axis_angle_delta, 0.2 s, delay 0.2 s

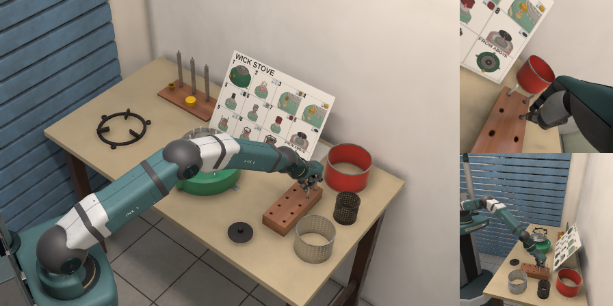R 819 42 98, 6 0 -100, 100 3 6, 0, tips 15 35 125, 17 52 126, 6 43 71. Base. Camera -6 -870 1427, 36 61 -70, 86 -51 0

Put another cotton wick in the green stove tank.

position: -0.5 0.6 4.9; rotation: -0.02 -0.26 0.96 0.5; thumb: 0.1 0.6 -0.2; index: 0.0 0.0 -0.1; middle: 0.0 0.0 -0.2
